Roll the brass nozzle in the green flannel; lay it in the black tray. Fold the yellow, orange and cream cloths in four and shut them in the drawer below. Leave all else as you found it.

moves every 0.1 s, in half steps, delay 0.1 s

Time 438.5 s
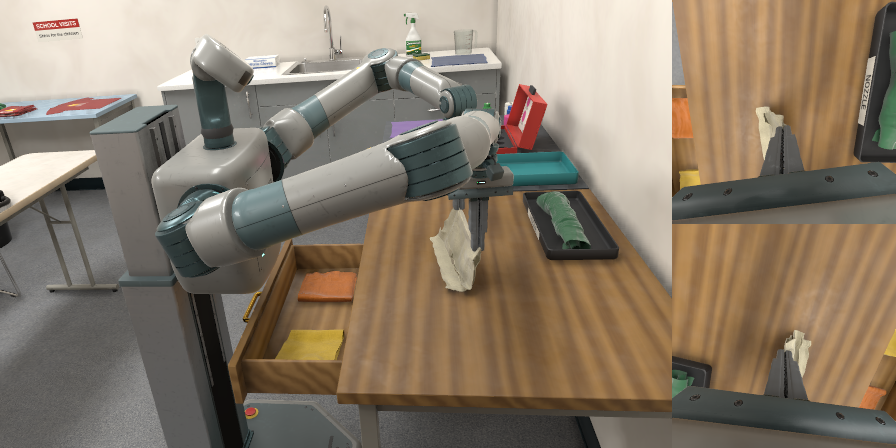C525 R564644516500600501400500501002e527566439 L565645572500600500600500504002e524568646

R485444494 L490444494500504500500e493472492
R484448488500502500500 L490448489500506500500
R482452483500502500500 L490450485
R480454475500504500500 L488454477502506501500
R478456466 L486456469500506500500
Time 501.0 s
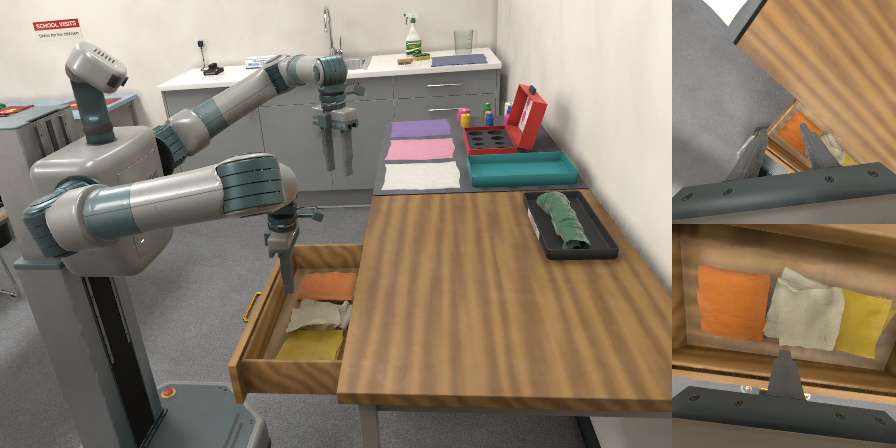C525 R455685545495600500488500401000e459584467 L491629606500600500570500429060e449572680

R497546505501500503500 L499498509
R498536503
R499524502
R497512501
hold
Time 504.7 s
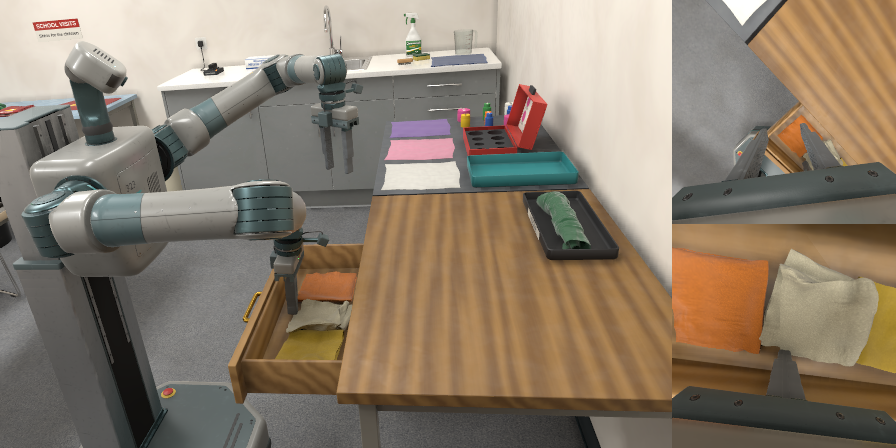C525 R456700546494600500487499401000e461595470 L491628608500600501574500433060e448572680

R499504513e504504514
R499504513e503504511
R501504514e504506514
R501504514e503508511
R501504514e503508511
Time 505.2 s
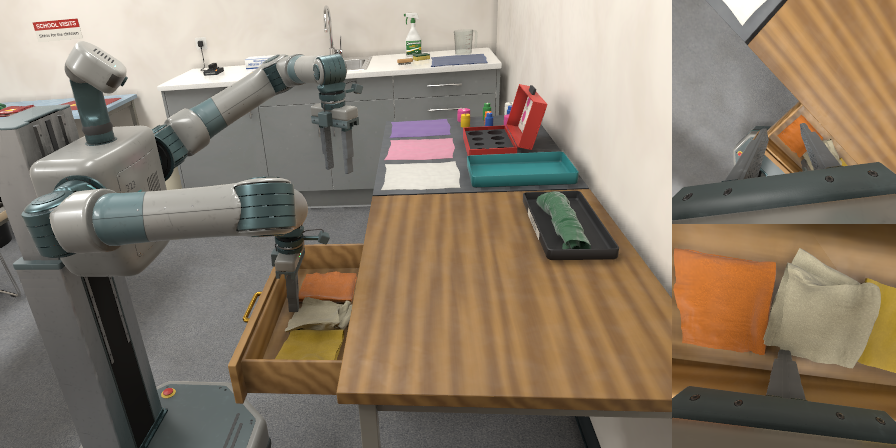C525 R456700550494600500487499401000e461595474 L491628608500600501574500433060e448572680

R501504514e503508511
R500504512e503506511
R500504512
hold
R499504506
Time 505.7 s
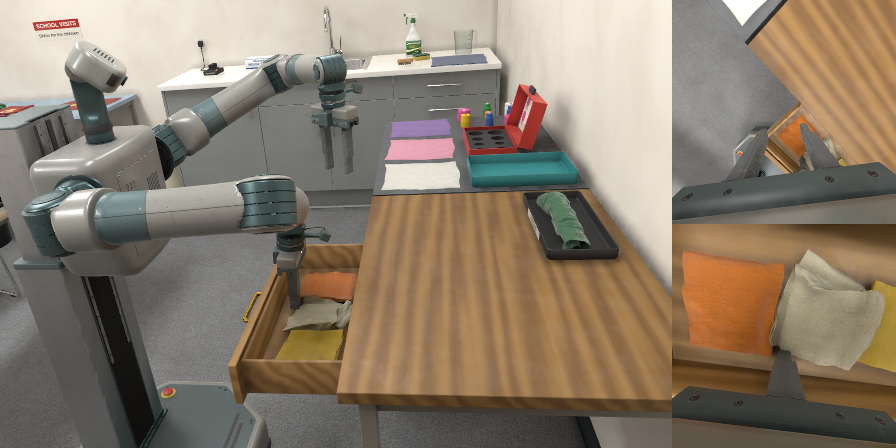C525 R457700552493600500487499401000e462595476 L491628608500600501574500433060e448572680

hold
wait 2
R498500499
R498494499
R498486499
R498476496502500501510
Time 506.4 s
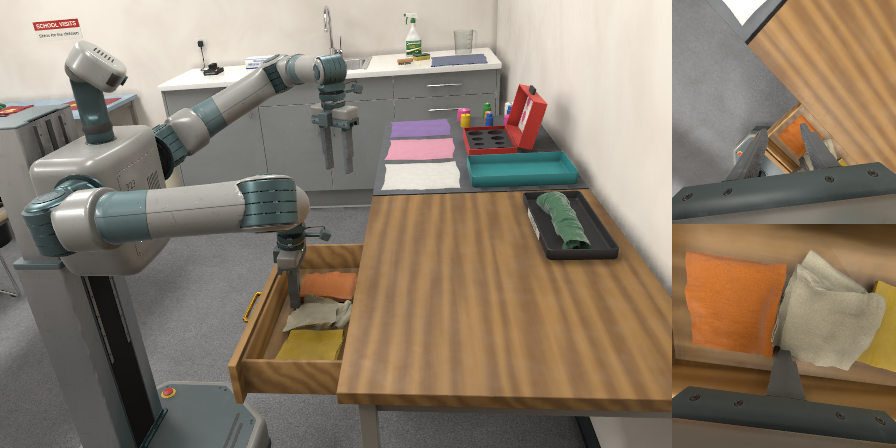C525 R457699553493600500487500401000e462594476 L491629608500600501574500433060e448572680

R497466494500502500506
R496458491501504498507
R498448487499506497500
R498440483500508496506
R499436481499510495500
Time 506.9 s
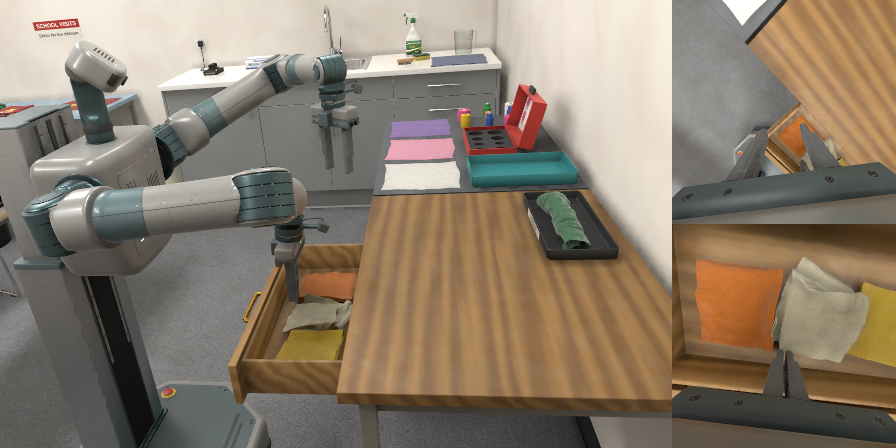C525 R457690551494600501485500401007e460587473 L491628608500600500574500433060e448572680

R498434480499512495503
R499438478497514494500e484448479
R499444478498516492500e483450481
R495450481499522495500e484458484
R494456483499530497504e486466480
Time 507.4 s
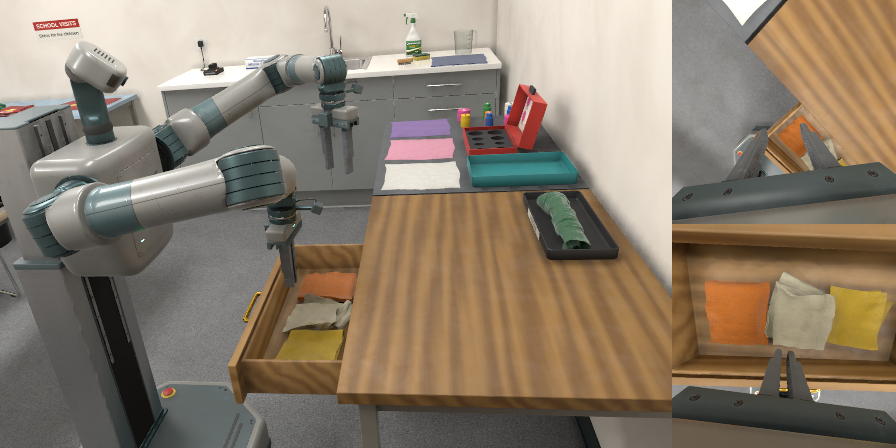C525 R457678547499600500476500403010e458578469 L491629608500600500574500433060e448572680

R489460482501534498500e485468482
R488462481501536498500
R485464482499538497500
R484466484499538497504
R483470485499538497500
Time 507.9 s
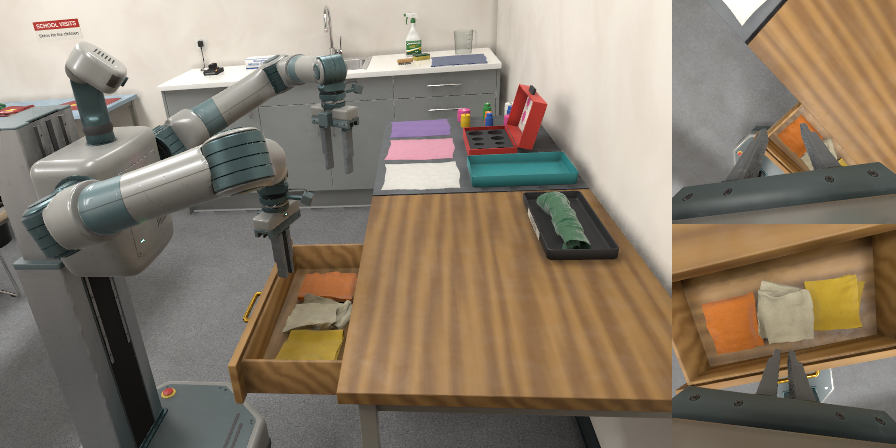C525 R455669544502600500452501412014e454570465 L491629608500600501574500433060e448572680

R485474486501536498500
R487480490501534498500
R492486493501530498500
R495492497501520498500
R497496498500510500500
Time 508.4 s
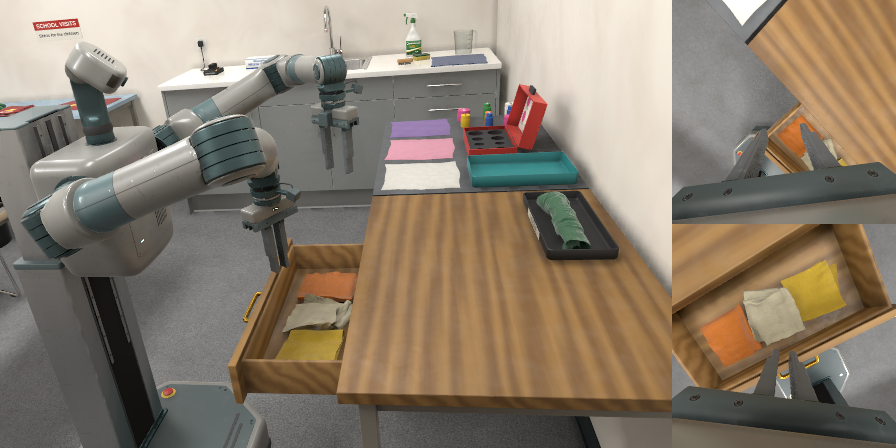C525 R452664541504600500428502430018e451564463 L491628608500600501574500433060e448572680

hold
hold
R494500499501512498503
R487502499501524498504
R477504500501534498500e500492512
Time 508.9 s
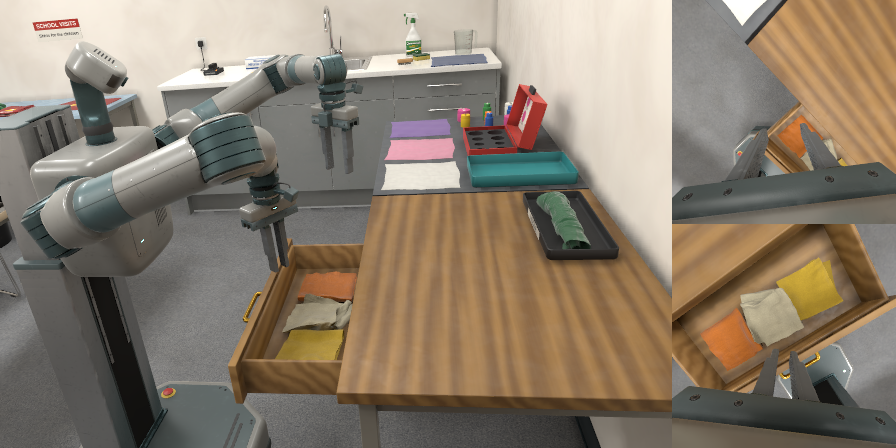C525 R452664541504600500424503435022e451564463 L491629608500600501574500433060e448572680

R468506502501536498500e501488514
R460508505501540498500e502488517
R453510505504542498500e501490519
R448512506504544498500
R446514505503544499503
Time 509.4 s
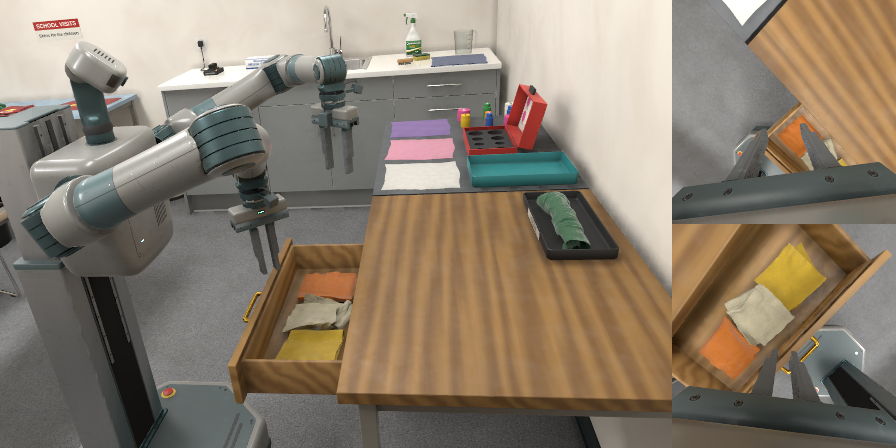C525 R444666542505600500408505461022e451560467 L491629608500600501574500433060e448572680

R448516506503544499500
R450518506501544498504
R453520505501542498500
R459520504501540498500e510508534
R468522502503538499500e508510526
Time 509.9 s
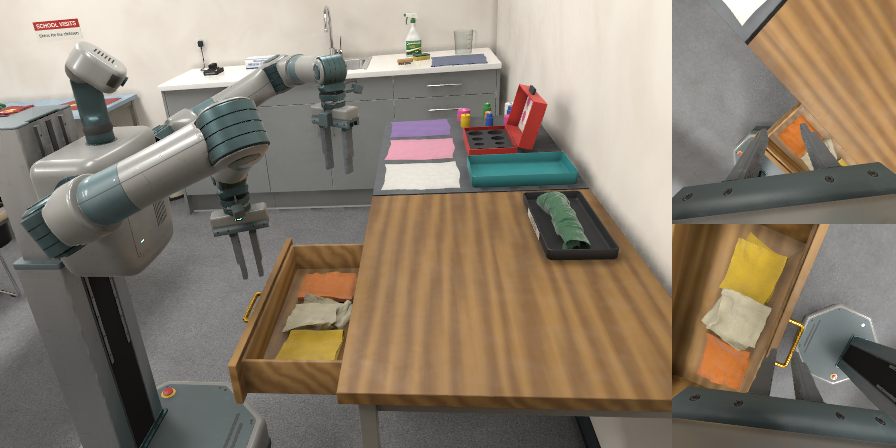C525 R434669543506600499401506491027e453560474 L491628608500600501574500433060e448572680

R477524500503534499500
R488530500503522499500
R496538500
R498550499
R499562497
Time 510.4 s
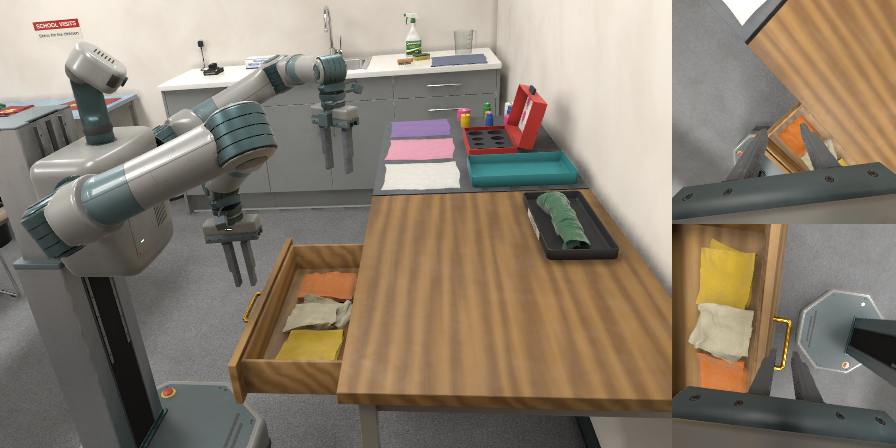C525 R430677544507600499401507512027e456567479 L491628608500600501574500433060e448572680

R501568498e522560513
R501572498e520562517
R501568498
R501562498
R501548498
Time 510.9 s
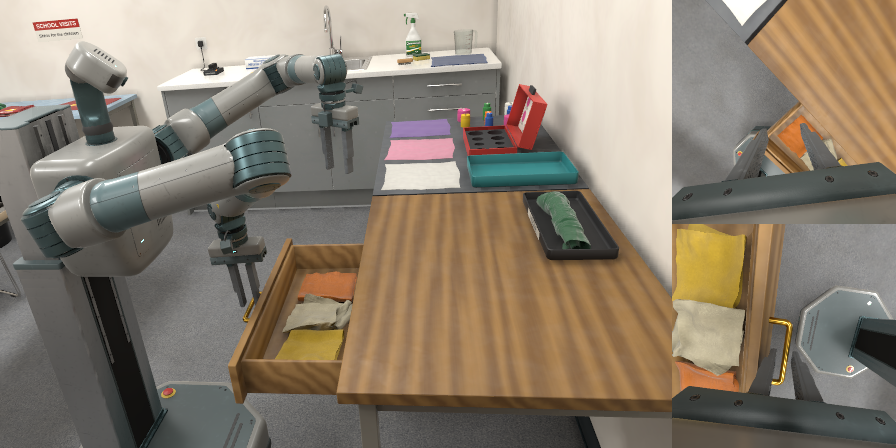C525 R430691544506600499401506512027e460578482 L491629608500600501574500433060e448572680

R501534498
R498516499
hold
hold
R498500499500500500487
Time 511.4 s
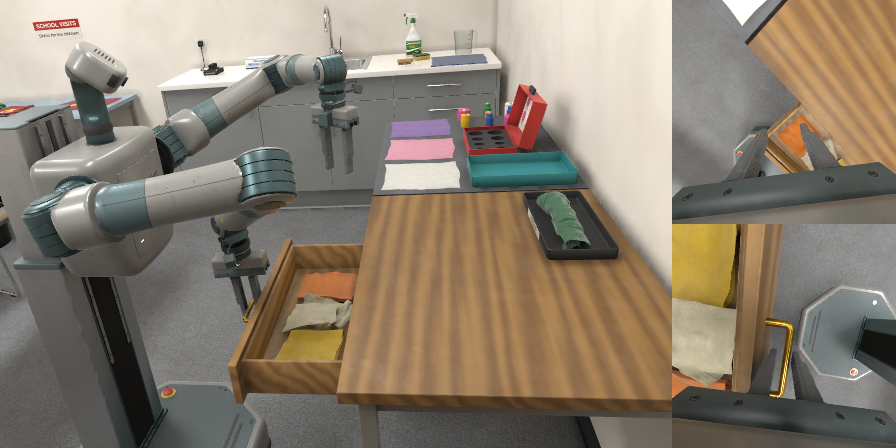C525 R431698544507600499401507512027e461585483 L491629608500600501574500433060e448572680

hold
hold
hold
hold
hold
R499498497500500500485
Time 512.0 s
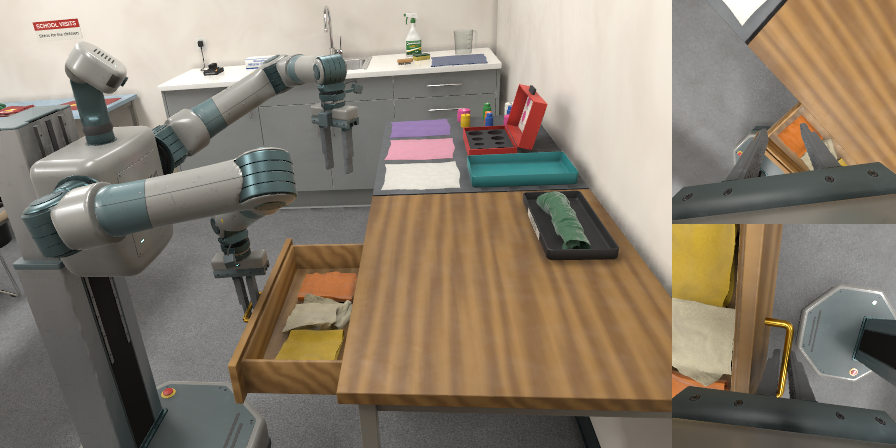C525 R431699544506600499401507512014e461585483 L491628608500600501574500433060e448572680

hold
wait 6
R504498498
R508498498
R515498495
R524498495e497490489
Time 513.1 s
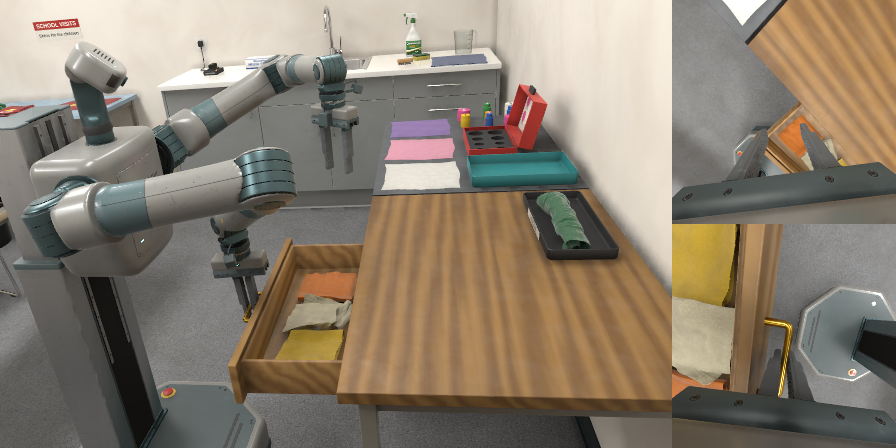C525 R430699544506600499401506511012e461585483 L491628608500600501574500433060e448572680

R535498492e495484488
R544498491e495486481
R552496491
R554496490500504496500
R560496489
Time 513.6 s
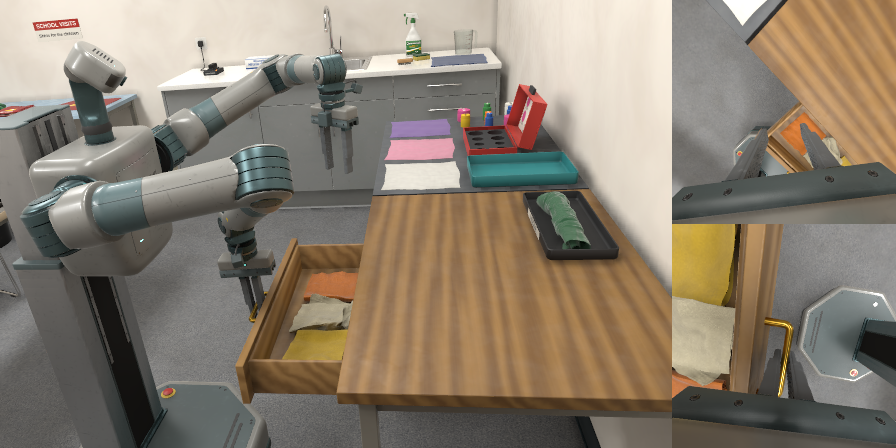C525 R436699543505600499401505511012e461583479 L491629608500600500574500433060e448572680

R563496488
R567496488
R570496487e493488480
R573496487
R575496486
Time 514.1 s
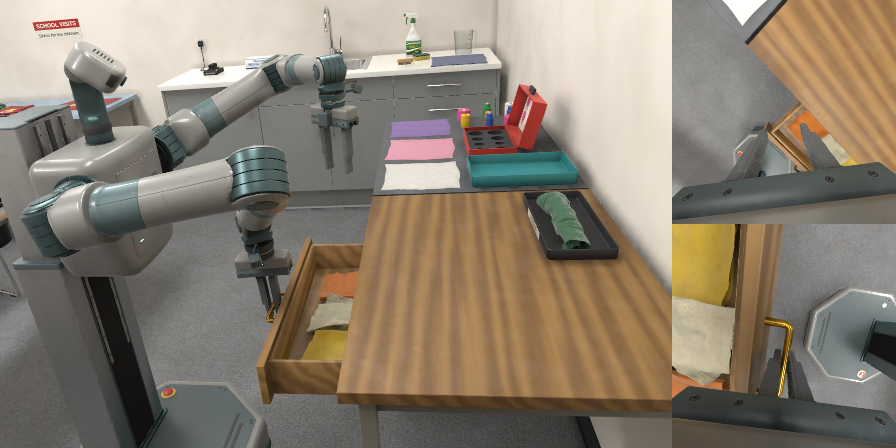C525 R448699542506600499401506511012e460581475 L491628608500600501574500433060e448572680

R575496486
R578496485
R575496486
R575496486e498500492
R574496485
